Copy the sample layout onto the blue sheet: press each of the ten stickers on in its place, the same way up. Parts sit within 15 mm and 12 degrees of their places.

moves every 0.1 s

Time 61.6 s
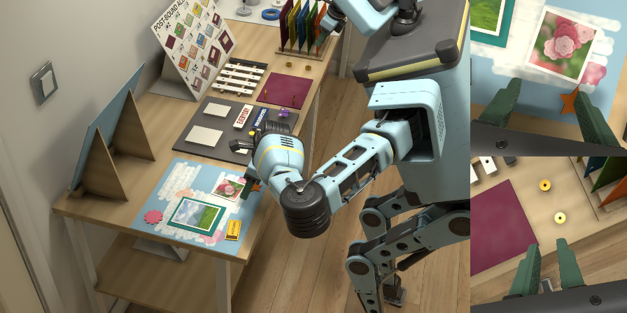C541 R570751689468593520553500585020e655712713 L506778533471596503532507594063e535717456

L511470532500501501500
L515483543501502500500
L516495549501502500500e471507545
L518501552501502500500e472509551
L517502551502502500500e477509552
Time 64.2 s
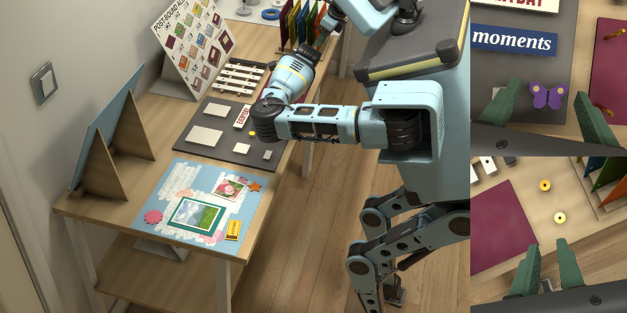C541 R570751689468593520553500585020e655712713 L535776624471595514543500590063e521727545

L495515503
L497509501
L499503500
hold
hold
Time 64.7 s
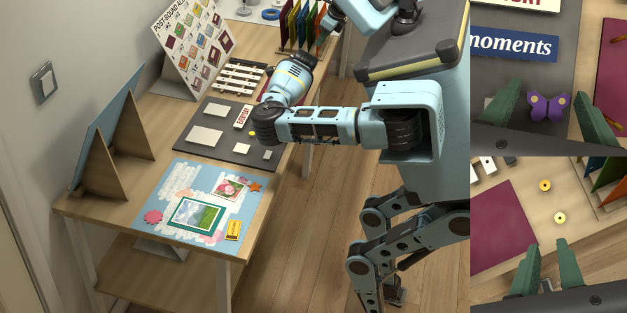C541 R570751689468593520553500585020e655712713 L533781624471595514543500590063e521729545

L500500500500501500478
hold
hold
hold
hold
hold
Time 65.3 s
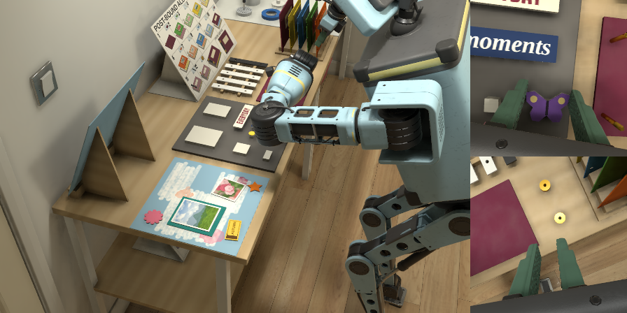C541 R570751689468593520553500585020e655712713 L533781624471595514544500590049e521729545

L499493499500500500504
L498482497
L491479489
L481486476
L472494465
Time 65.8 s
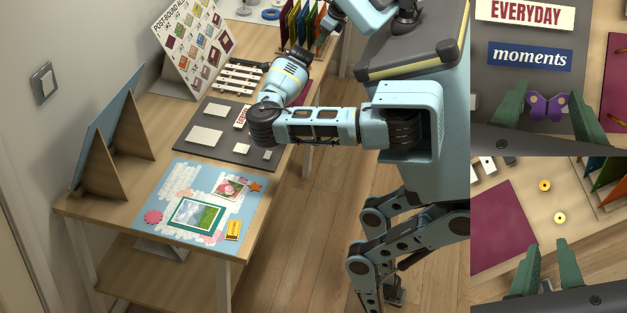C541 R570751689468593520553500585020e655712713 L528773617471595514544500590049e518726539

L468499460
L467501458e489494450
L467502459
L467501459
L467502458500499500500
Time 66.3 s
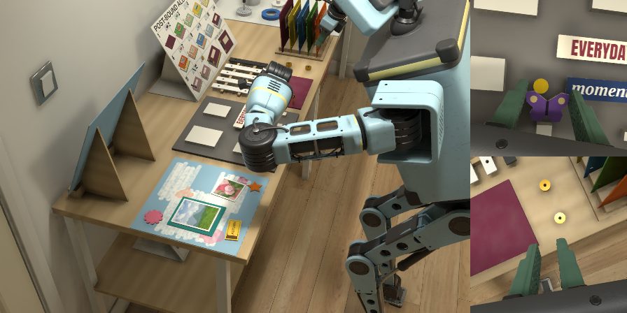C541 R570751689468593520553500585020e656712713 L510774595471595514544500590049e514723513

L467501458
L467501458
L467501458
L466501458
L466501458
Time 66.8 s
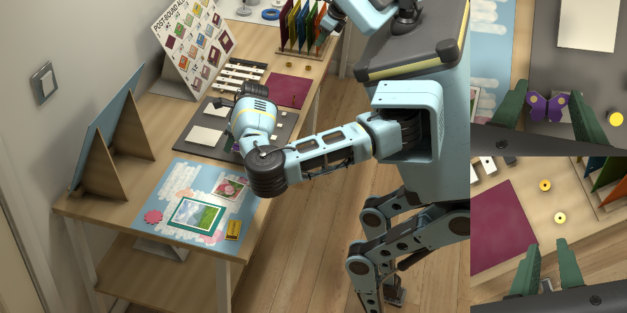C541 R570751689468593520553500585020e656712713 L492774572471595514544500590049e517721490

L467501458
L467501459500500501500e512492467
L467501458
L468502459
L469504461
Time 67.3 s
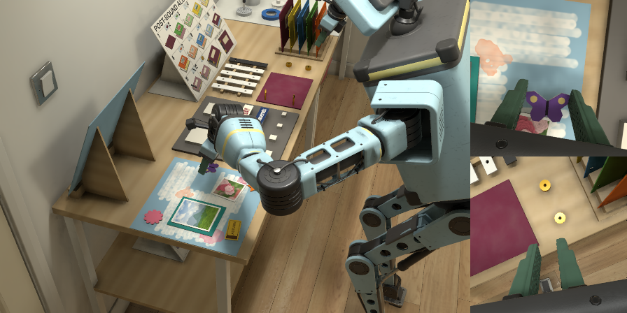C541 R570751689468593520553500585020e656712713 L475775549471595514544500590049e523718473

L474509468
L483516479
L491521490
L497521496
L500516499
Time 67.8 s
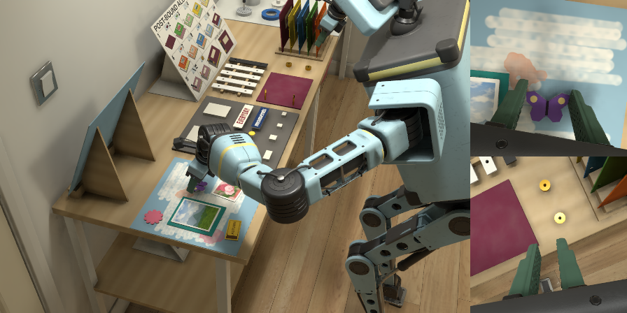C541 R570751689468593520553500585020e656712713 L469784541471595514544500590049e526721469

hold
hold
hold
L500500500500500500510
L500500500500500500507
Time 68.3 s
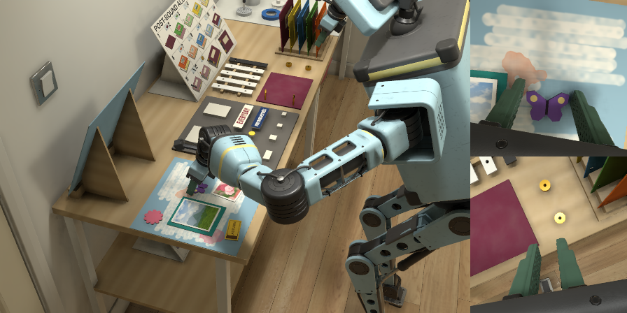C541 R570751689468593520553500585020e655712713 L469785541470594514544500590058e526721469

hold
hold
L500497500
L500492500
L503490504501500499500
L508493511503500498500
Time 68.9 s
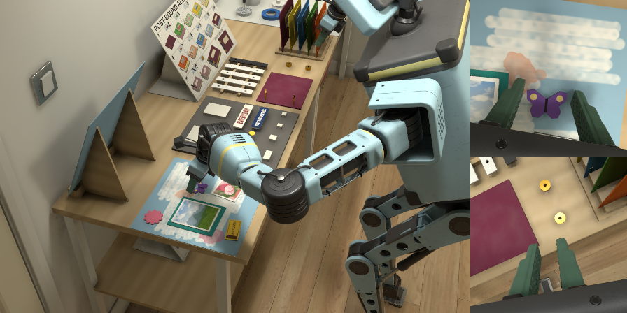C541 R570751689468593520553500585020e655712713 L469783542471595515543499590056e526721469

L512496516505500498500
L514500517505500498500e499499501
L511504513504500498500
L506507506
L502508501
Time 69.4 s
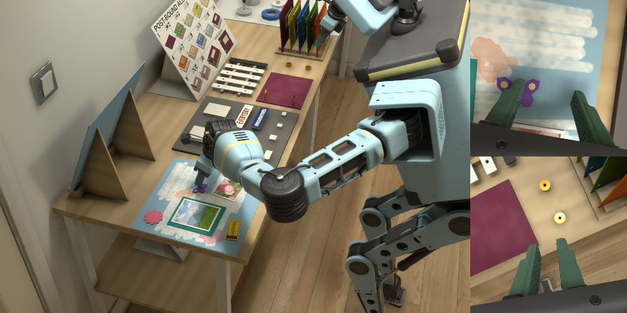C541 R570751689468593520553500585020e655712713 L475783549474594521543492590056e526721470

L500507500
L500507500
hold
hold
L500489500
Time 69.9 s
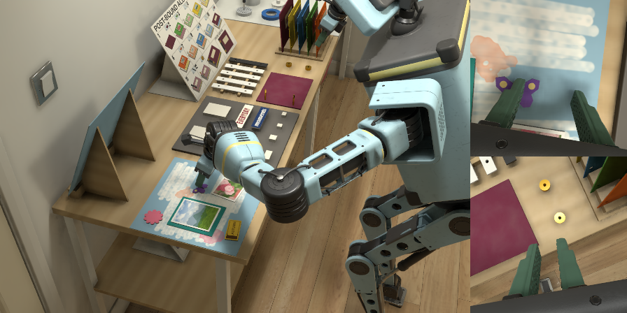C541 R571751689468593520553500585020e655712713 L475784549473594521543492590056e526721470

L503472503
L511463514501499500500
L522470526499498500500
L530483536498498501500
L533496539498497501500
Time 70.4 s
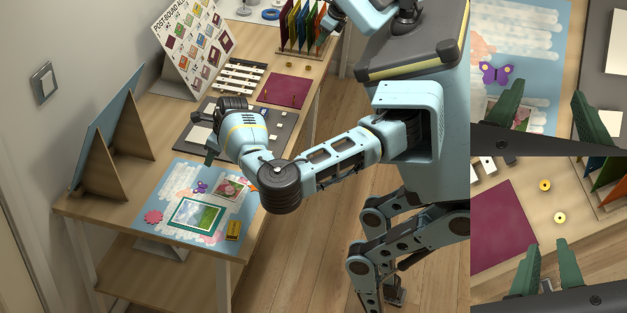C541 R570751689468593520553500585020e655712713 L483770558473594519541493591056e522718475

L534502541499497501500e486503533
L534503541498497501500e486503537
L534502540498497501500e487504542
L535503540498497501500
L534502540498497501500
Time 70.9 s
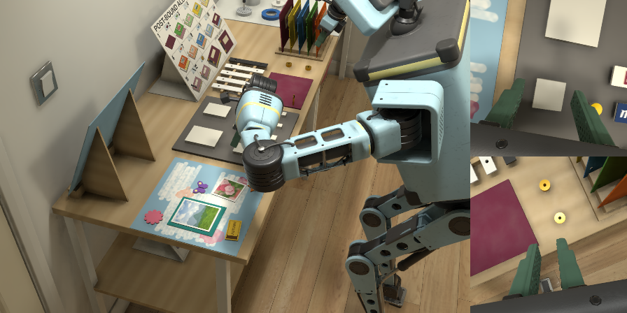C541 R570751689468593520553500585020e655712713 L501771580469594514536497593056e515721496

L532502537499497501500
L526502530499498501500
L519502522499499501500
L510501512
hold
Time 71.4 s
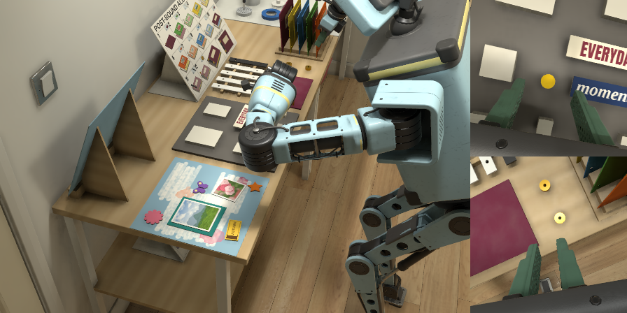C541 R570751689468593520553500585020e655712713 L513772595467594511533500594056e513723514

L500500500
hold
L500501500500500500478
L497506501
L494512501
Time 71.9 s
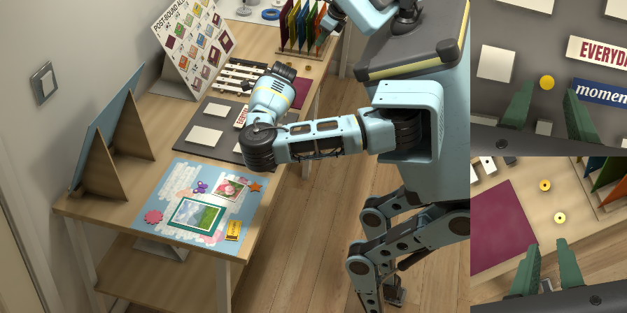C541 R570751689468593520553500585020e655712713 L512774595467594511533500594034e514723514

L493515502
L493515502
L495512501
L496509501
L498505500
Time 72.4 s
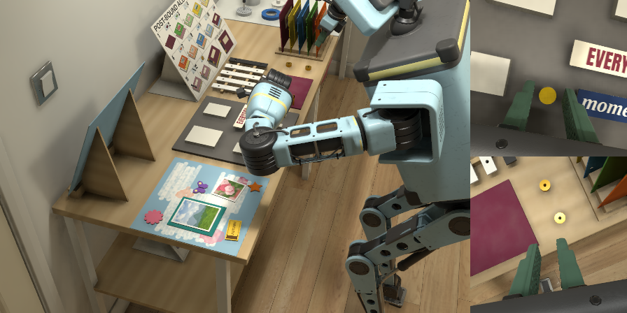C541 R570751689468593520553500585020e655712713 L509780596467594511533500594034e514727514

hold
hold
hold
L500499500500500500479
hold
hold
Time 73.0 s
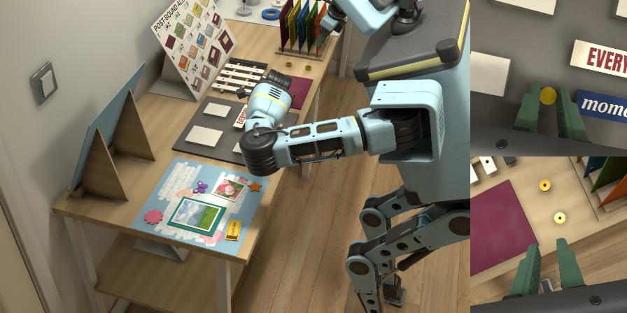C541 R570751689468593520553500585020e656712713 L509780596467594511533500594019e514727513

hold
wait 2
L499494499
L497483496
L490479487
L480486475
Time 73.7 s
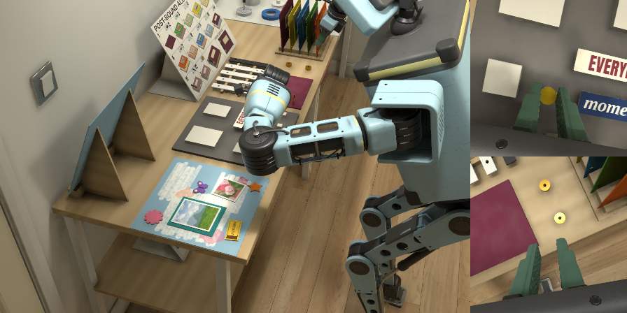C541 R570751689468593520553500585020e656712713 L506774592467594511533500594019e514724511

L470494465
L466499459
L466501458500499500500e506492458
L466501458
L466500459
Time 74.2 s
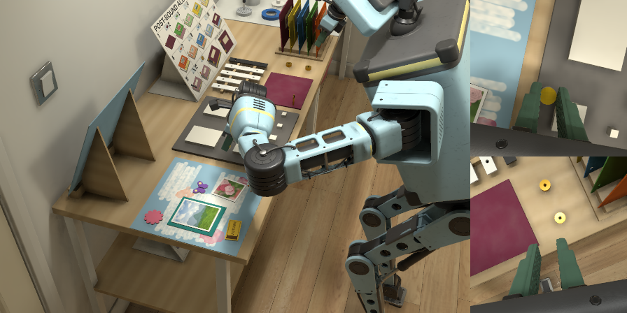C541 R570751689468593520553500585020e655712713 L489773570467594511532500595019e516720489

L465500458
L465501457
L466500458
L466500459
L465501458
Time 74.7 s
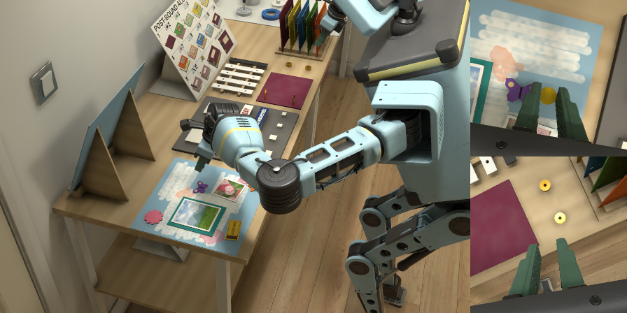C541 R570751689468593520553500585020e655712713 L470774547468594511532500595019e523718474

L465501458e509493483
L465500458500499501500
L466500459
L466501458
L466501458
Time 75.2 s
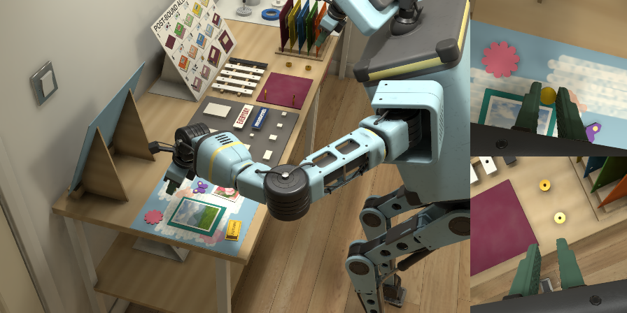C541 R570751689468593520553500585020e656712713 L452774524467594511531500595019e527716467

L467502459
L473508467
L482516479
L491521490
L496521496
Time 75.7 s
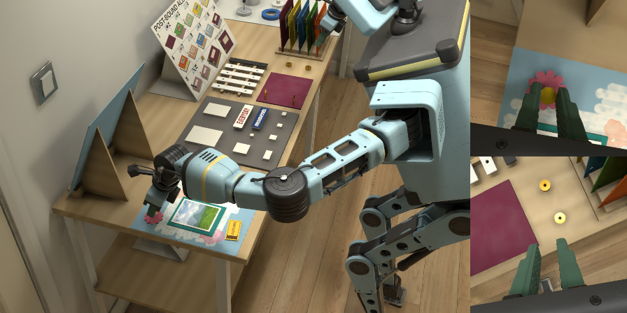C541 R570751689468593520553500585020e655712713 L442781511467594511531500595019e526719468

L499515499
L500508500
hold
hold
L501500500500500499521
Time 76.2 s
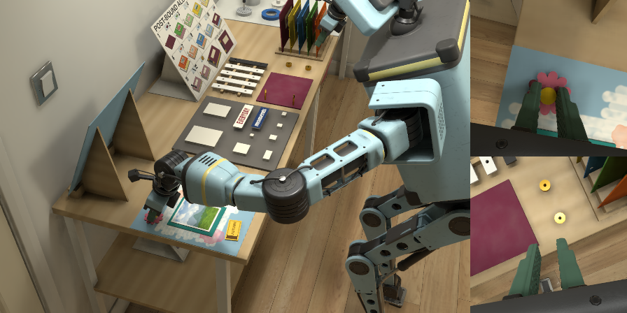C541 R570751689468593520553500585020e655712713 L441784511467594511531500595019e526720469

hold
L500500500
hold
L500499500
L500494500
L500489502501500500500e500492498
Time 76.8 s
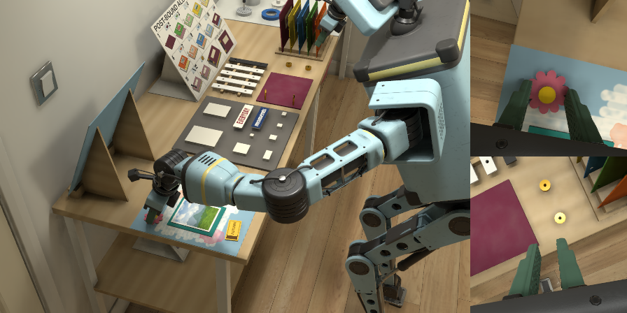C541 R570751689468593520553500585020e655712713 L442783511468594511531500595040e526720469

L502490513505500499500
L504495523510500497500
L503503518508500497500
L500507506
L500508501
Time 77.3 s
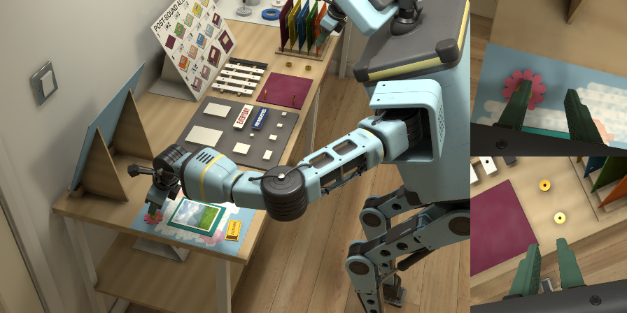C541 R570751689468593520553500585020e655712713 L443782518470593520531489595040e525720470

L500507500
hold
hold
hold
L502487502
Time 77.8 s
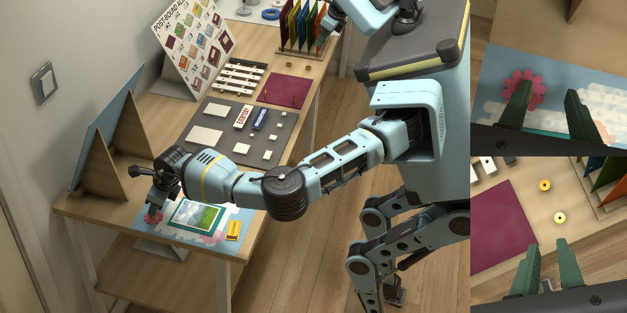C541 R571751689468593520553500585020e655712713 L443782518470593520531490595039e525720470

L504470505500500499500
L509465513501496498500
L517476520501491495500
L522488527502487493500
L525497532503485492500e495496507
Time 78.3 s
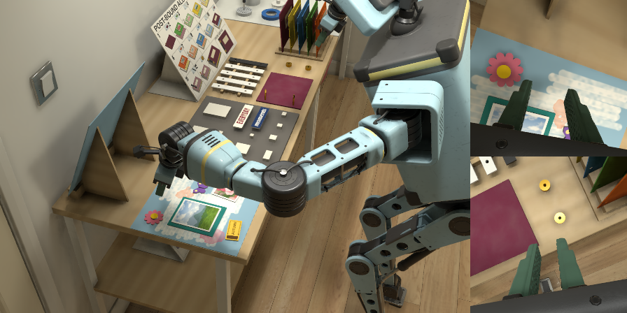C541 R570751689468593520553500585020e655712713 L449770526473595518519486597040e525716470

L529501536503483491500
L531501538503483491500
L532502539503483491500
L532502540503483490500
L532502540503482490500
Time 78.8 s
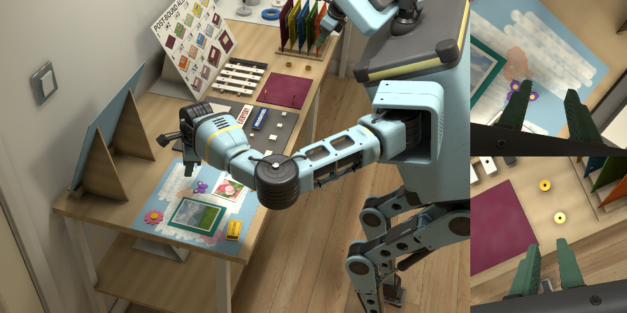C541 R570751689468593520553500585020e655712713 L465770547484597517485481597040e521716476

L531502539503483491500e492502519
L531501539503483491500e492501520
L531500540503483491500e492503522
L532502540503483491500e493506523
L532501540504483491500e494507523
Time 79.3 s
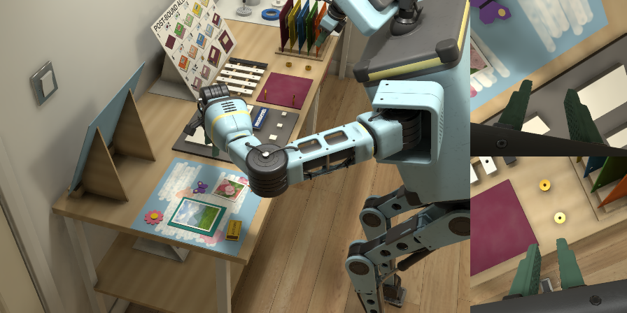C541 R570751689468593520553500585020e655712713 L482771568494598518452481586040e517718488

L532501540504482490500e494506525
L531501540503483490500e494505528
L531501540503483491500
L532501541503483491500
L531501540503483491500
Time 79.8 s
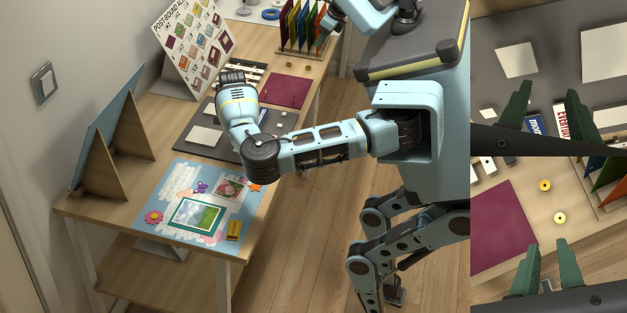C541 R570751689468593520553500585020e655712713 L499772590503597524424487564040e514722502

L530501540503483491500
L530500540503483491500
L530500539503483491500e501506528
L527501534503485492500e502504524
L521501526502489494500
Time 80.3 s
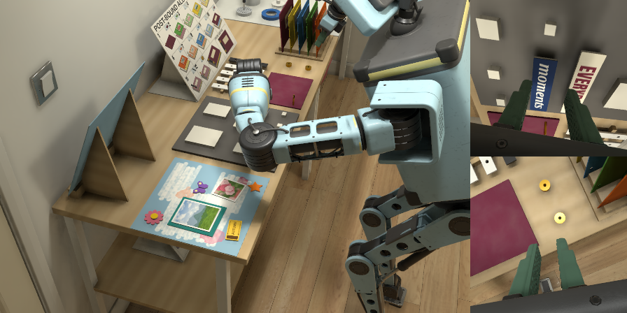C541 R570751689468593520553500585020e655712713 L514772611510595531407498538040e514726518

L511500515501494497500
L503500505501498499500
hold
hold
hold
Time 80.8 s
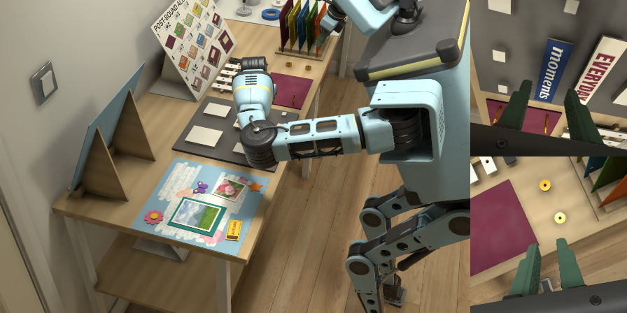C541 R570751689468593520553500585020e655712713 L517772615511594533405500532040e515727520

L501510504500500500504
L502519507
L502521507
L501516506
L501510504
